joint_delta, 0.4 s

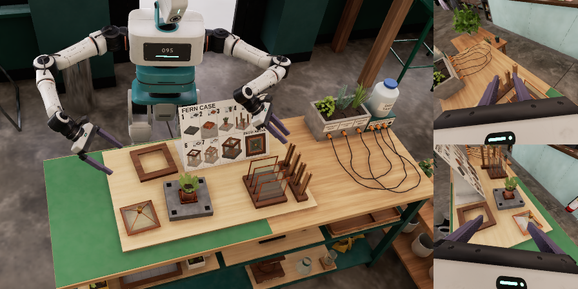R joints 81 59 -85 79 -46 62 -70, 565 -223 201, 20 76 -62, 97 -26 0, 128. L joints 92 55 -83 101 -140 113 98, 548 467 300, 33 73 -60, 91 -41 0, 38. Torso joints 403. Base. Camera 1706 -90 1600, -65 15 -75, 11 99 11

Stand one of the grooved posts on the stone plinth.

R495500512500493506507500 L558473347416582516667500 T496 B500500500
